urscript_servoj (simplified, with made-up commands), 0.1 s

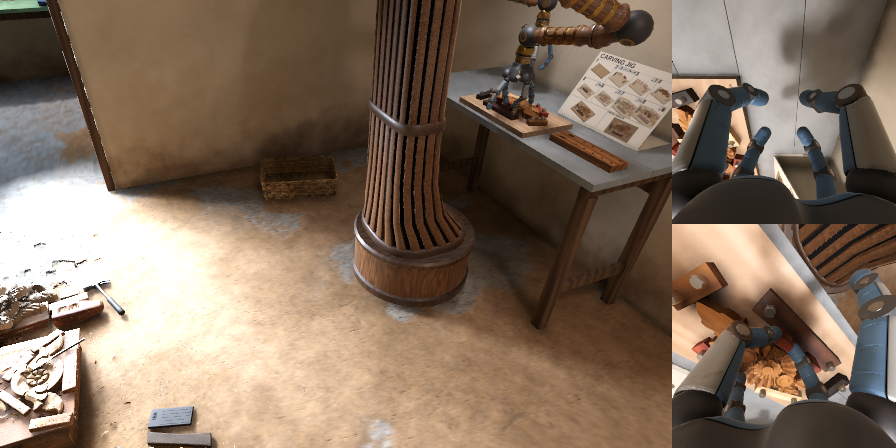R joints 35 70 -124 127 54 -76 11, 385 -46 74, -2 3 -100, -2 100 3, 19, tips 0 -18 178, 116 0 176, 0 21 178, -115 0 177. L joints 44 71 -99 95 70 -83 -80, 687 194 142, 0 0 -100, 70 71 0, 67, tips 0 43 179, 43 0 179, 0 -44 179, -44 0 179. Torso joints 464. Base. Camera -1059 -1568 808, 31 75 -58, 93 -37 1
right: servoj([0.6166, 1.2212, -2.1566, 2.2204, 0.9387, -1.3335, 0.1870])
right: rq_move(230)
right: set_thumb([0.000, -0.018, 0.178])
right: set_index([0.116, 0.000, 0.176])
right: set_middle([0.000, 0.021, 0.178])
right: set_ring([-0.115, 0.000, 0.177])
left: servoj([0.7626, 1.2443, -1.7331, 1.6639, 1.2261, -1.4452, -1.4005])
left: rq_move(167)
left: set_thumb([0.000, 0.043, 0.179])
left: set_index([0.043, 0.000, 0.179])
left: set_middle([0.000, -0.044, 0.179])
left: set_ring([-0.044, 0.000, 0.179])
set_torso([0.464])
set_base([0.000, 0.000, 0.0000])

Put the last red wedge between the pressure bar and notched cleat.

right: rq_move(249)
right: set_thumb([0.000, -0.012, 0.176])
right: set_index([0.117, 0.000, 0.176])
right: set_middle([0.000, 0.012, 0.174])
right: set_ring([-0.116, 0.000, 0.177])
left: set_index([0.043, 0.000, 0.178])
left: set_ring([-0.043, 0.000, 0.179])
set_base([0.000, 0.000, 0.0003])
